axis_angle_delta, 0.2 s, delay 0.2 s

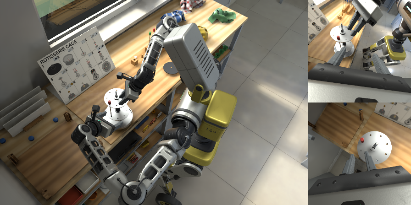R 381 102 274, 46 24 -86, 47 -88 0, 30. L 351 237 312, -10 -81 -57, -99 13 0, 80. Base. Camera -8 722 1276, 19 -55 -81, -91 -42 7

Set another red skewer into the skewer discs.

right position: -2.8 -6.4 -0.4; rotation: -0.01 0.02 -1.00 16.4
left position: 0.0 0.0 0.0
base: 0.0 0.0 0.0
